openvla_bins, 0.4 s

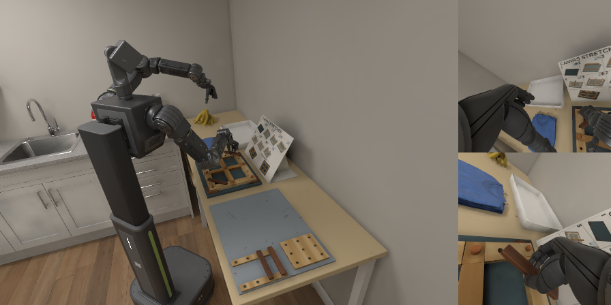R 19 0 1611, 9 88 47, 49 -45 75, 16, tips 13 25 104, 19 54 105, 5 54 105, -8 36 47, -18 35 43. L -106 -316 1433, 8 87 48, -50 45 -74, 81, tips 13 10 103, 18 -89 104, 3 -90 105, -11 -90 102, -24 -88 86. Base. Camera 1682, -8 -87 -48

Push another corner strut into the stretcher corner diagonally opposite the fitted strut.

128 128 135 128 126 127 4 128 128 128 128 128 128 128 128 128 128 128 128 128 128 128 128 128 128 128 128 128 255 128 128 128 128 128 128 128 128 128 128 128 128 128 128 128 128 128 128
